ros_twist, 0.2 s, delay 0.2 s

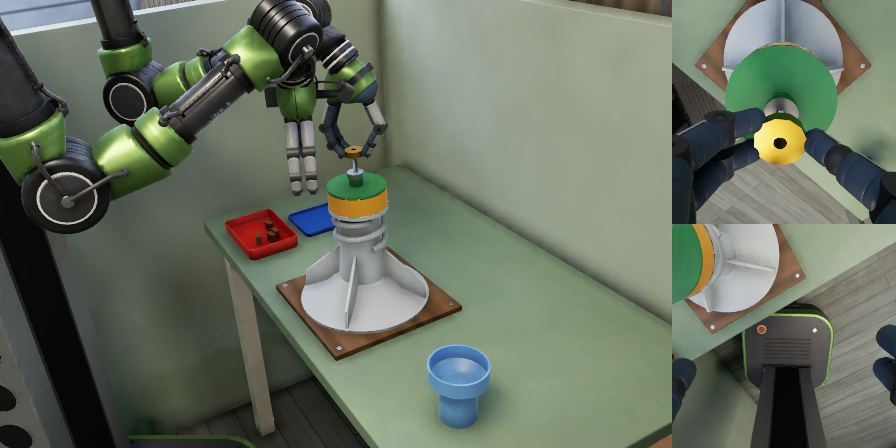R 422 26 351, 0 0 -100, 12 -99 0, 118, tips 0 -68 145, 12 67 147, -12 67 147. L 491 161 322, 0 0 -100, 95 -31 0, 25, tips 0 21 145, 12 -20 146, -12 -21 146. Base. Camera 580 -921 759, -11 87 -47, 99 8 -8

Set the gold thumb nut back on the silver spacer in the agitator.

right_twist: {linear: {x: 0.000, y: 0.000, z: 0.000}, angular: {x: 0.00, y: 0.00, z: 0.00}}
right_gripper: {position: 0.118}
right_thumb: {thumb_x: 0.000, thumb_y: 0.000, thumb_z: 0.000}
right_index: {index_x: 0.000, index_y: 0.000, index_z: 0.000}
right_middle: {middle_x: 0.000, middle_y: 0.000, middle_z: 0.000}
left_twist: {linear: {x: -0.003, y: 0.002, z: -0.049}, angular: {x: 0.01, y: 0.01, z: -0.02}}
left_gripper: {position: 0.010}
left_thumb: {thumb_x: 0.000, thumb_y: 0.000, thumb_z: 0.000}
left_index: {index_x: 0.000, index_y: 0.000, index_z: 0.000}
left_middle: {middle_x: 0.000, middle_y: 0.000, middle_z: 0.000}
cmd_vel: {linear: {x: 0.000, y: 0.000}, angular: {z: 0.00}}
